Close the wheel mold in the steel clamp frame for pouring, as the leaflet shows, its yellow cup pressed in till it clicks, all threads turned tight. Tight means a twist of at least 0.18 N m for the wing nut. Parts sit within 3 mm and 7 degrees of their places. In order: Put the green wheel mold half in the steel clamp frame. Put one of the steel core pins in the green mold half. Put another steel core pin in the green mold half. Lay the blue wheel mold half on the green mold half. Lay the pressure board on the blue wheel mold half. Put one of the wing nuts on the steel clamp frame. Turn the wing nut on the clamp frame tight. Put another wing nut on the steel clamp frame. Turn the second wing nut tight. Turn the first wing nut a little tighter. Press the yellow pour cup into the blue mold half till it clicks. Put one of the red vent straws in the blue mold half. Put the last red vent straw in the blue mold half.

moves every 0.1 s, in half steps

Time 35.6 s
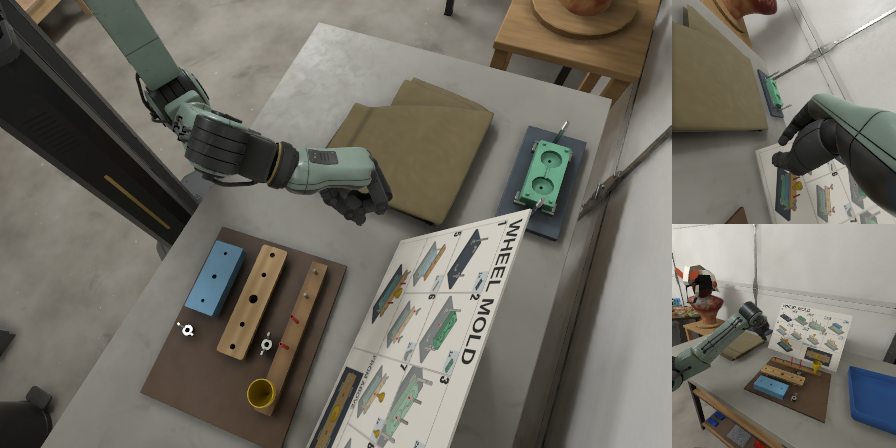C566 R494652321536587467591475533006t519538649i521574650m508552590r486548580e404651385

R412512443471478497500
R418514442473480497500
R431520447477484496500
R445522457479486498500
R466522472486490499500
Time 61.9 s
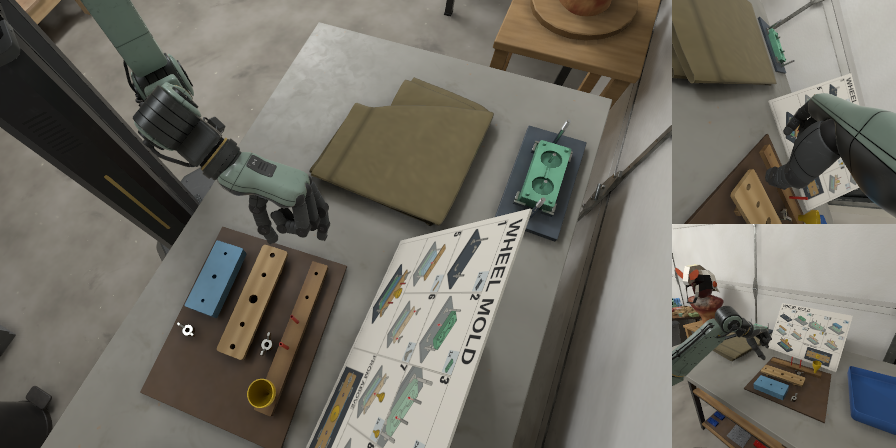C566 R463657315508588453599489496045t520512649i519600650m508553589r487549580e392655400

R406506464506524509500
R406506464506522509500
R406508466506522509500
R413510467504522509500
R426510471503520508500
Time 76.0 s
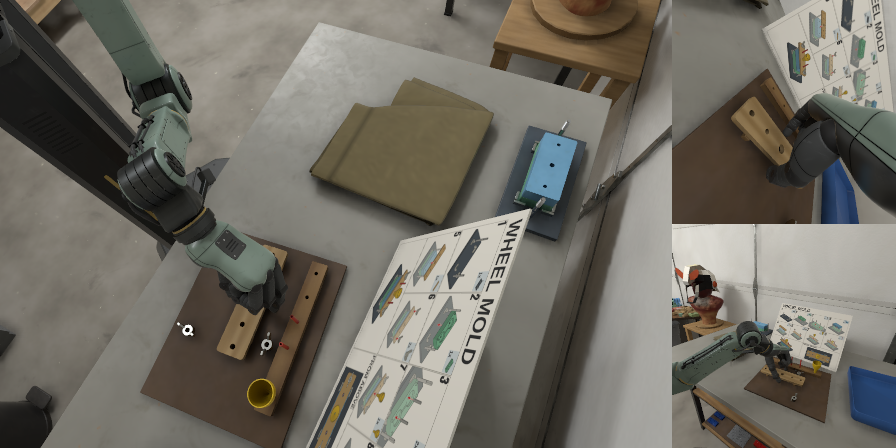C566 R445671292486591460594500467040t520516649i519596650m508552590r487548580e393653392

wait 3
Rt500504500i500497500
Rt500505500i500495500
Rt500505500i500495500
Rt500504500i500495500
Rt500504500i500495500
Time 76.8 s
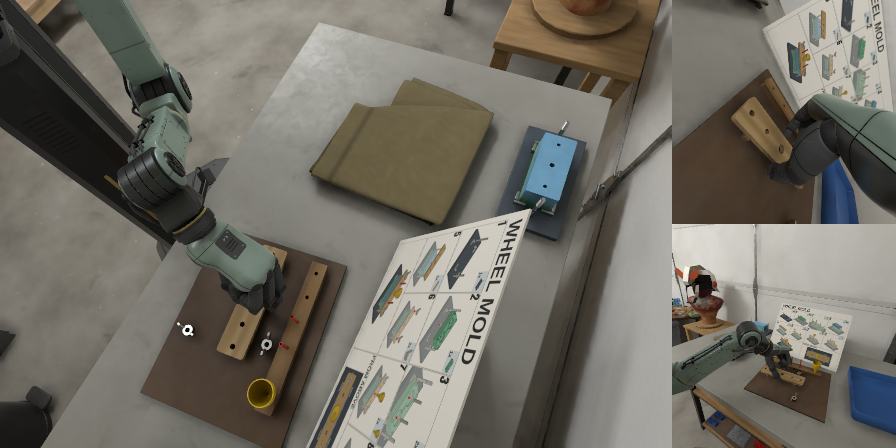C566 R445671292486591460594500467032t520521649i520591650m508552590r487548580e393653392

Rt500504500i500495500
Rt500499500i500499500
Rt501506499i501493499m500500498r500500498
Rt501514497i502486497m500499496r500500496
Rt501520496i502482496
R500490502m500500496r500500496
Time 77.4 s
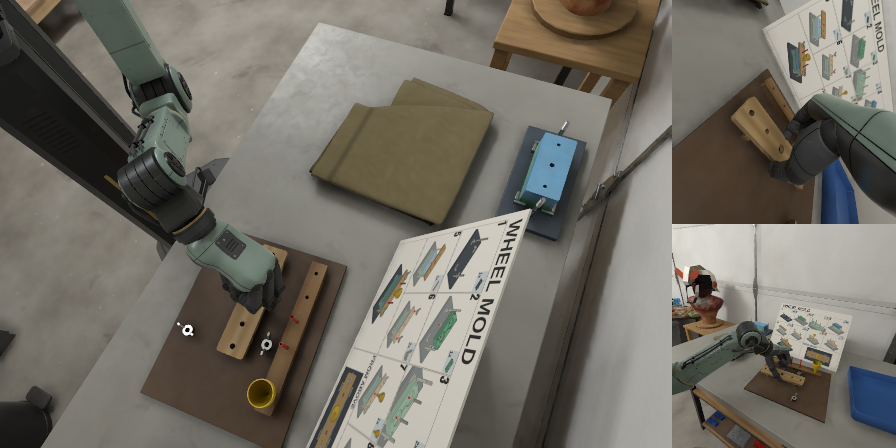C566 R445671292486591460594500467027t520524648i520587650m508552586r487548576e393653392

R505474507t501519496i502481496m500500496r500500497
R518458523m500500496r500500497
R539450546500502500500i503481496m500500496r500501497
R556452563
R566460571500502500500m500500496r500501497
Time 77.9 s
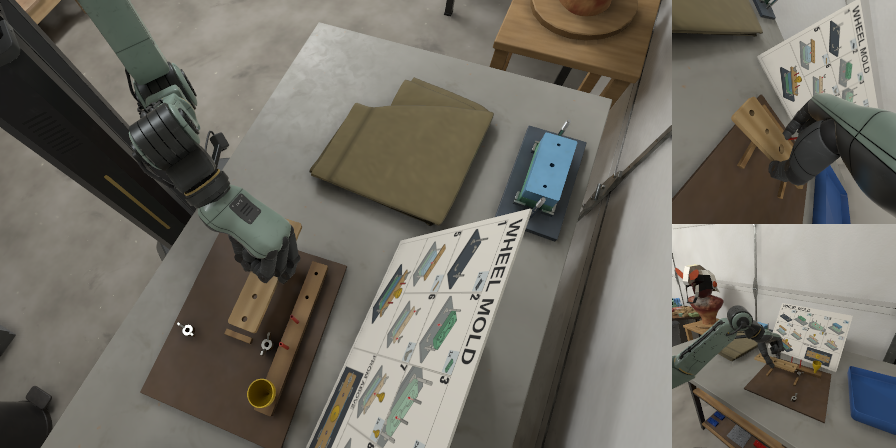C566 R455659303486590460594500466027t520524648i520587650m508552580r487549571e396653393

R572466574
R576470573500502500500m500501497r500501497
R578474569
R581476566502502500500
R585476564m500501499r500501499
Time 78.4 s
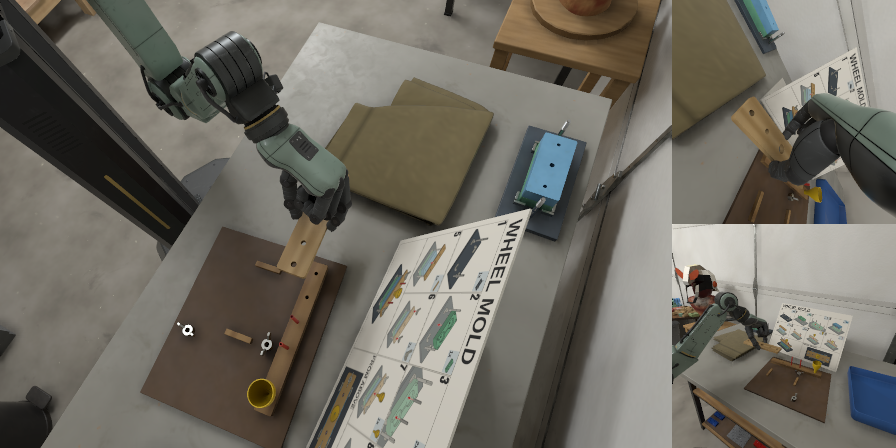C566 R476652323484590460593500464027t520524648i520587650m508553576r487551568e403653395

R588480561
R592482558502502500500
R593482554
R596484549
R597486543500500498500
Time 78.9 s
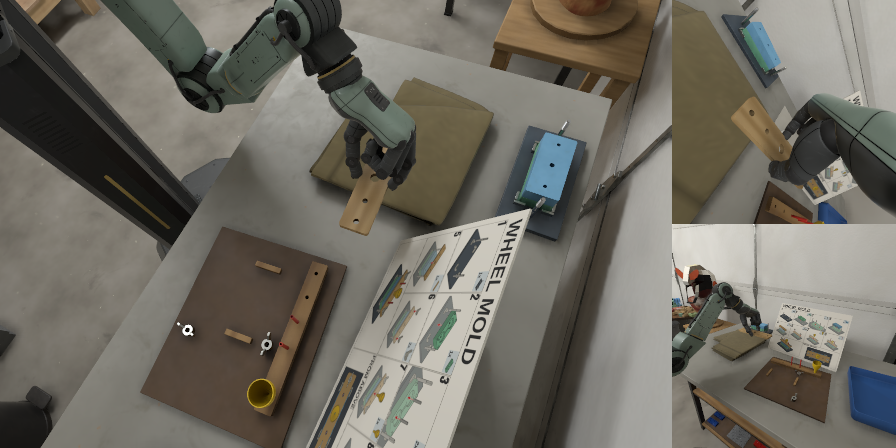C566 R503647338483590461593501462028t520524648i520587650m508554576r486551567e420648394

R601486539500502498500
R602488536
R603488532500502498500
R604490526
R606494521
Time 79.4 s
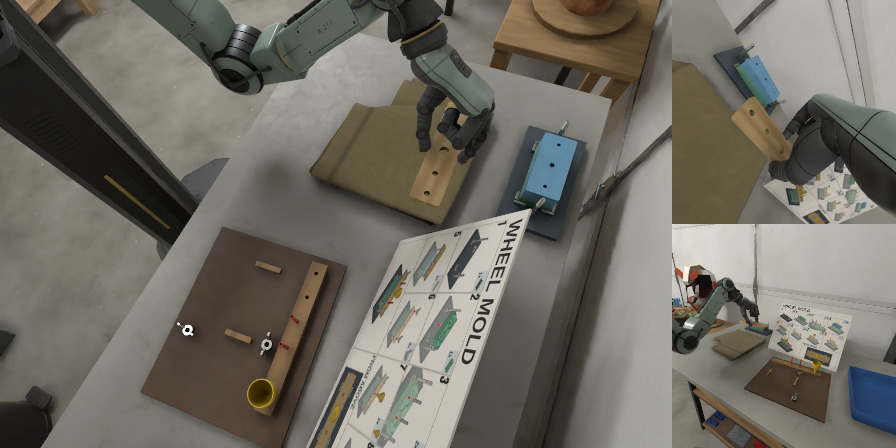C566 R531644346482590461592501460028t520524648i520587650m508554576r486551567e440638395

R608496515500500498500
R606498511
R601502506502502498500
R594504503
R583506499499500496500
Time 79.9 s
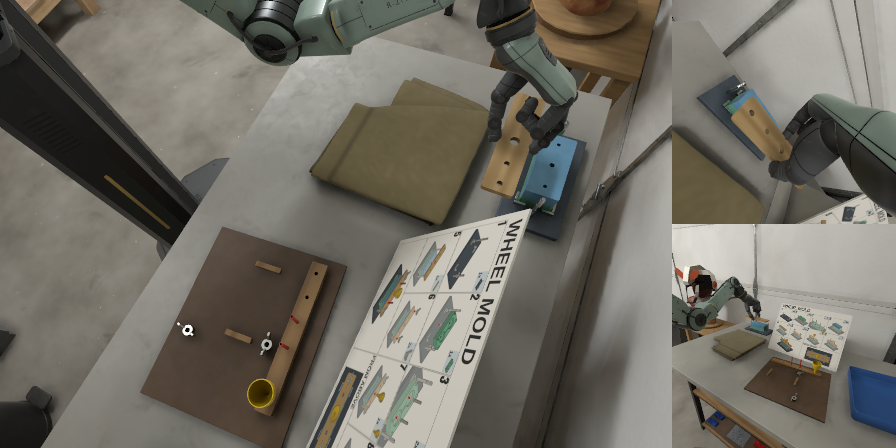C566 R559644349481590462591502458028t520524648i520587650m508554576r486551567e460621395

R573508497
R566512496
R560518493499500496500
R552524493
R537526493
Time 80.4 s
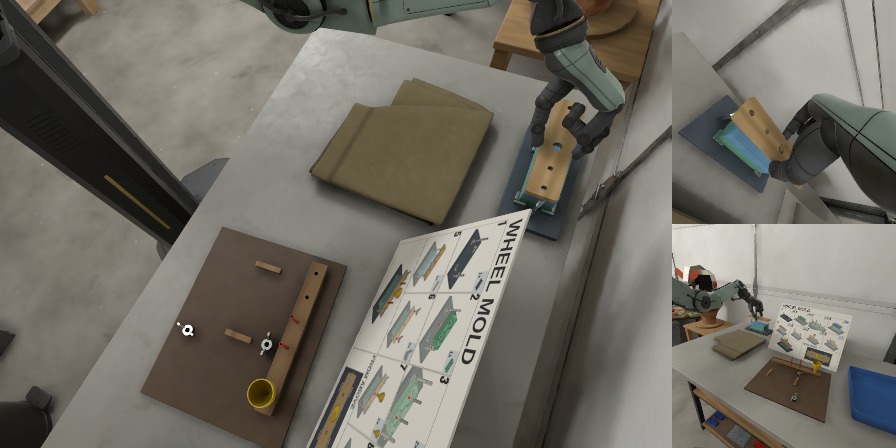C566 R576649348481590461591501458027t520524648i520587650m508554576r486551567e473605395

R520526496
R506520497
R499510496
hold
hold
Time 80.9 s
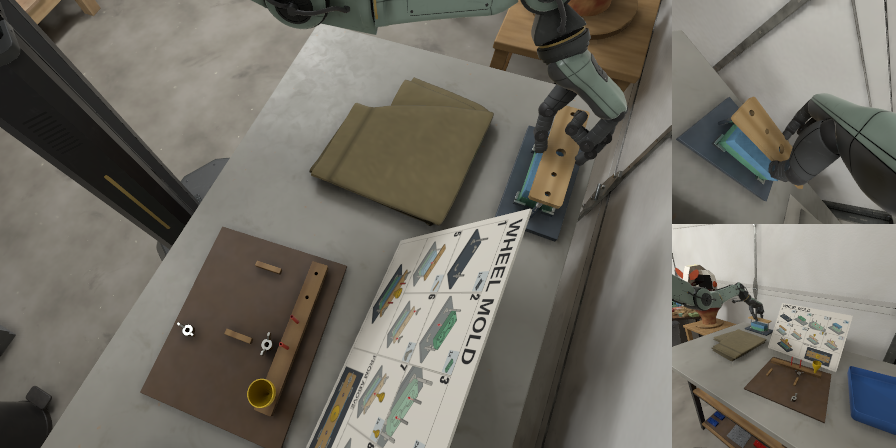C566 R578653348482590461591500458028t520524648i520587650m508554576r486551567e474602394

hold
hold
R500506500502500500500
R498512500
R498512498
R500512500
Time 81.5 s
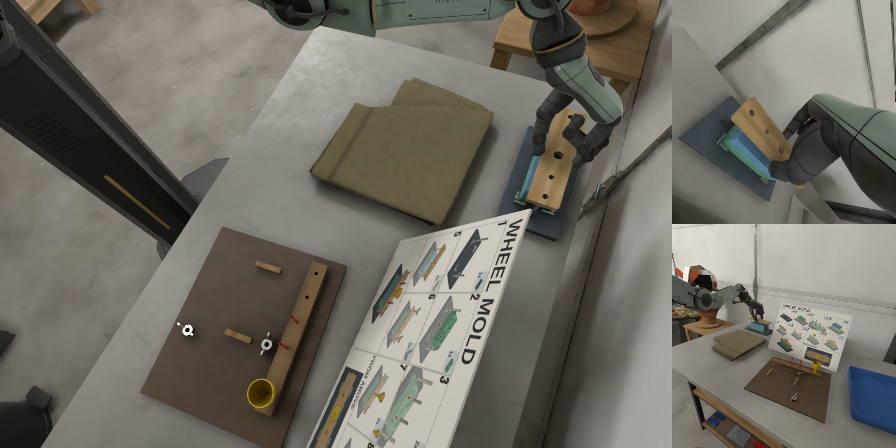C566 R577655347482591462591500458028t520524648i520587650m508554576r486551567e474603394

R500512500
R500514500
R500516500
R500514500
R500508500
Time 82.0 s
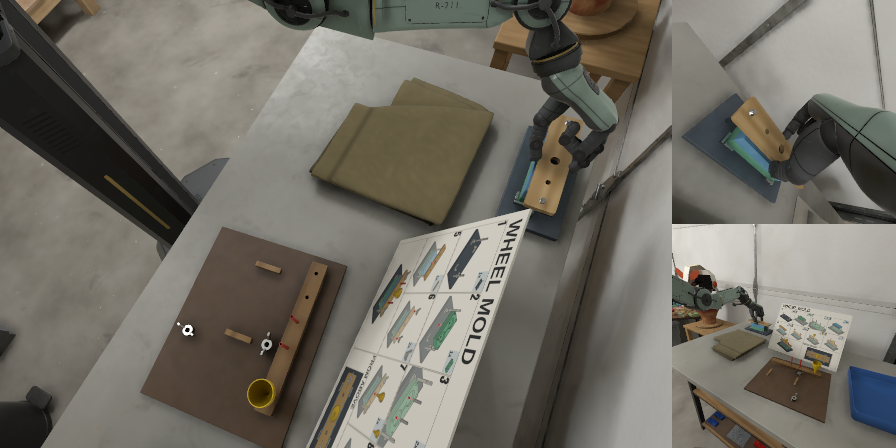C566 R578659347482591462591500458028t520524648i520587650m508554576r486551567e474603394

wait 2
Rt501514498i502486498
Rt500505499i500495499
Rt500499500i500500499
Ri500501500
hold
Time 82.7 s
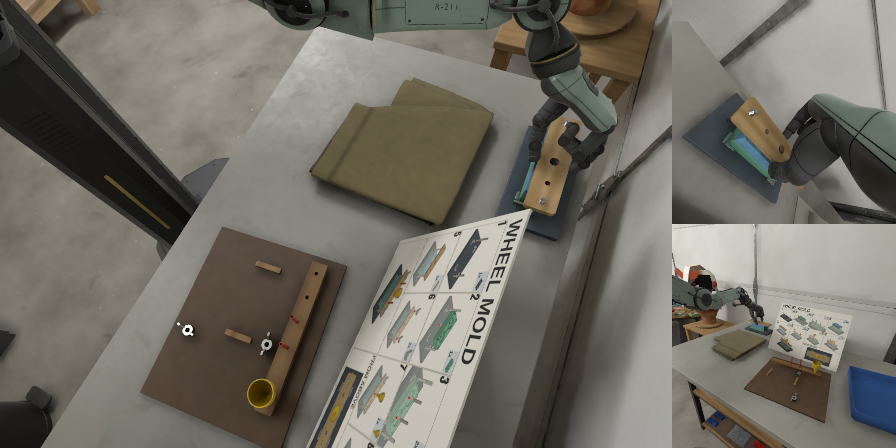C566 R578659347482591462591500458030t520522648i520589649m508554576r486551567e474603394

Rt500499500i500501500
R500498500t500497500i500502500
Rt500493500i500507500m500499504r500499503
Rt500494500m500499507r500498507
Rm500500507r500497508
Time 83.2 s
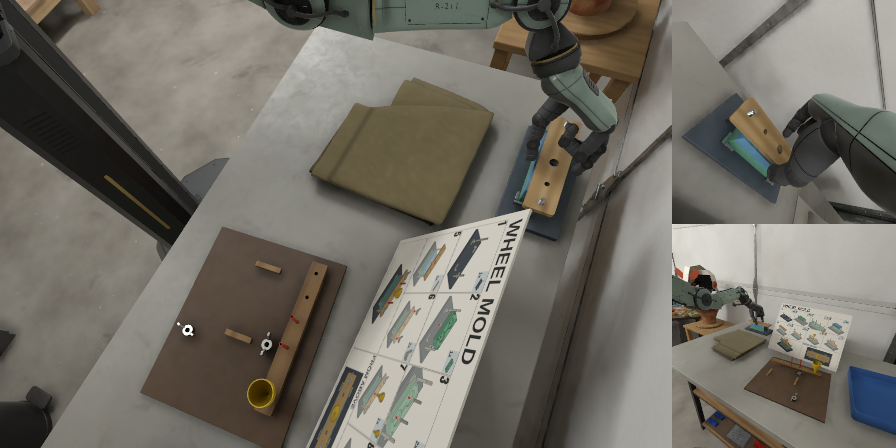C566 R578659347482591462591500458039t519516648i520595650m508553580r487550571e474603394

Rt500499500m500500507r500499507
Rm500500507r500500505
R500498500t500503500i500498500r500500504
R498484500t500507500i500495500
R496470501500502500500t500510500i500492500
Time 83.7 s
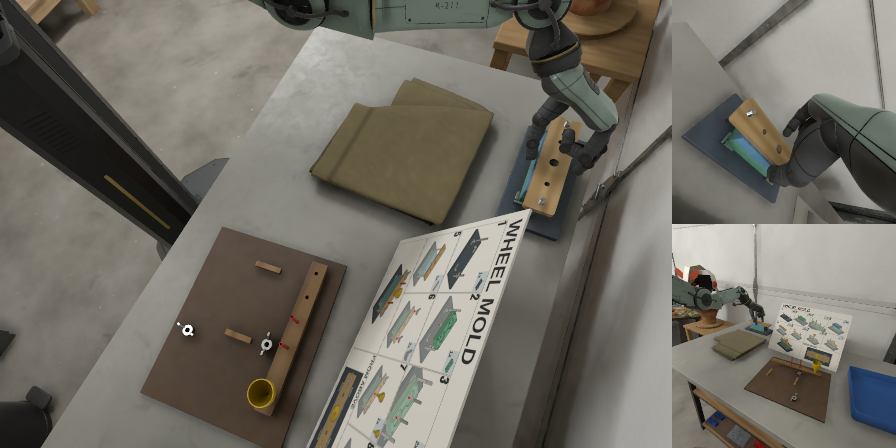C566 R577658347482591462591500458036t519518648i520594650m508553589r487548580e474603394

R487468498500504498500t500511500i500490500
R475472494502508498500t500510500i501489500
R453480490501514496500t500509500i501489500
R437488487501520494500t500509500i501489500
R424494485501522492500t500509500i501491500
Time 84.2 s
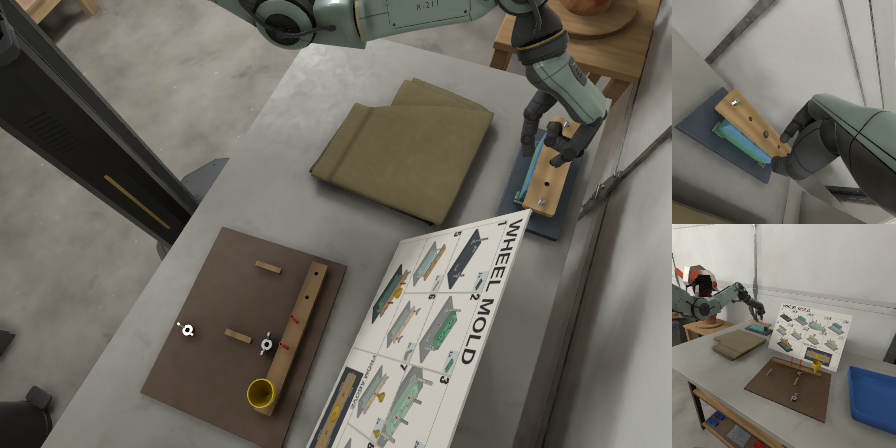C566 R568651346483592465586496449013t519534649i521578650m508553589r487548580e467614394

R414494483501526492500t500503500i500496500
R405498479500528490500t500503500i500497500
R400500476500530490500t500501500
R395500472502532491500t500508498i501492498m500500498r500500498
R393500471502532489500t500502500i500499500m499500501r500500499
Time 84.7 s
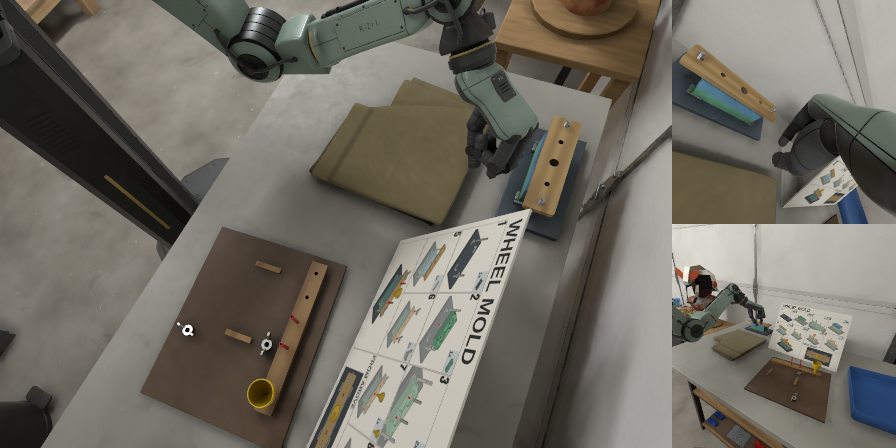C566 R542650340485594470569488429002t520540648i521570650m508553589r487548580e449632395

R395500468500532490500t500504499i500496499m499500500
R395502468502532491500t501509497i501492497m500500497r500501497
R396502466502532489500t500498501i500503501m500500501r500500501
R396504464500532490500i499506502
R396504464500532490500m500500502
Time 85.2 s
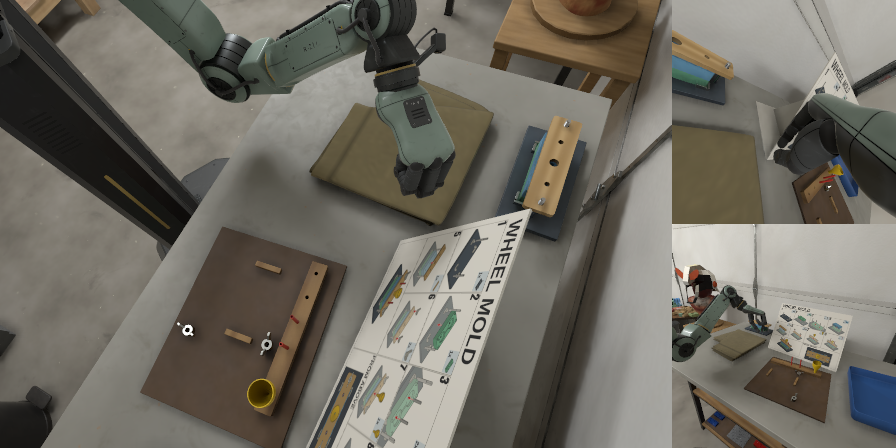C566 R513651332489596475544482412000t520543648i522570650m508553589r487548579e432643395

R398504464502532489500
R397504462502532489500
R397504458502532489500
R398504456500532490500
R398506456500532490500
